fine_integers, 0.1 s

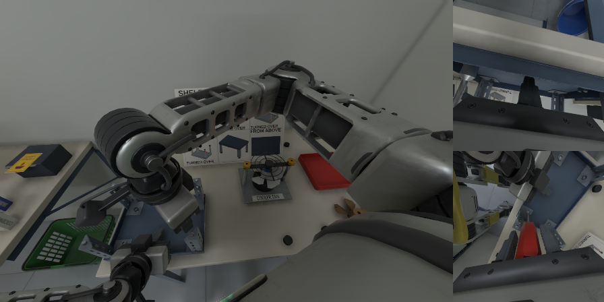R 265 1 179, 0 0 -100, 93 36 0, 46. L 318 82 18, 67 -27 -70, 37 93 0, 0. Base. Head -26 46. Camera 112 -35 500, 63 -30 -72, -44 -90 0
26510,70,17930,17723,25925,47,4613,31761,8155,1850,4448,23060,-1869,0,0,0,0,-4501,7984

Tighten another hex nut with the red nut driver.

26575,60,17917,11777,29118,51,4613,31767,8239,1458,4454,23157,-1827,0,0,-3,-2,-4525,7959
